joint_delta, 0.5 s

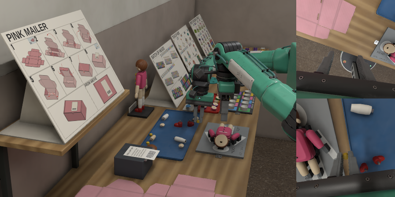R joints 79 30 -81 111 81 -97 0, 512 -71 78, 1 0 -100, 98 -17 1, 13. L joints 108 65 -84 124 109 -104 -117, 436 295 256, -1 0 -100, 1 -100 0, 54. Torso joints 553. Base. Camera 538 1589 773, 11 -93 -34, -99 -12 1

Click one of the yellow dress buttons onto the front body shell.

R504394487593511477698487 L500499500500500500501500
